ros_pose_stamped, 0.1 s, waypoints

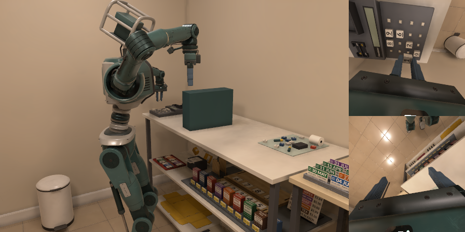R 342 -237 397, 0 0 -100, 0 100 0, 110. L 130 795 120, -7 12 -99, -93 -38 2, 22. Base. Camera 299 -1509 562, -2 97 -24, 100 2 -2
right_pose: {position: {x: 0.3422, y: -0.2370, z: 0.3975}, orientation: {x: 0.000, y: 1.000, z: 0.000, w: 0.000}}
right_gripper: {position: 0.1100}
left_pose: {position: {x: 0.1295, y: 0.7949, z: 0.1196}, orientation: {x: -0.827, y: 0.558, z: 0.063, w: 0.033}}
left_gripper: {position: 0.0217}
base: {forward: 0.0000, left: 0.0000, turn_left: 0.000}

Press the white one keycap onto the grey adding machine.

right_pose: {position: {x: 0.3424, y: -0.2370, z: 0.3974}, orientation: {x: 0.000, y: 1.000, z: 0.000, w: 0.000}}
left_pose: {position: {x: 0.1192, y: 0.8069, z: 0.0965}, orientation: {x: -0.821, y: 0.567, z: 0.062, w: 0.033}}
left_gripper: {position: 0.0122}
base: {forward: 0.0003, left: -0.0003, turn_left: 0.000}
